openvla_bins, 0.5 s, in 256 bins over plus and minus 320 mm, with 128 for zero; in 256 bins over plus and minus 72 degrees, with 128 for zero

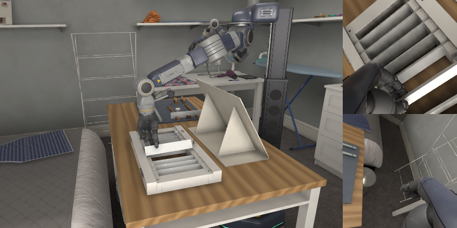R 194 -444 1855, 2 95 31, -96 -7 28, 96, tips 15 -12 123, 21 106 124, 4 106 125, -13 107 122, -28 104 102. L -60 122 980, 24 94 -25, 19 -30 -94, 2, tips 15 -38 125, 23 -55 126, 6 -55 125, -11 -43 56, -22 -42 51. Base. Camera 490, -2 -95 -31

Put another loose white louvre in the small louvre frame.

128 128 128 128 128 128 255 128 128 128 128 128 128 128 128 128 128 128 128 128 128 128 129 131 128 127 129 131 0 128 128 128 128 128 128 128 128 128 128 128 128 128 128 128 128 128 128
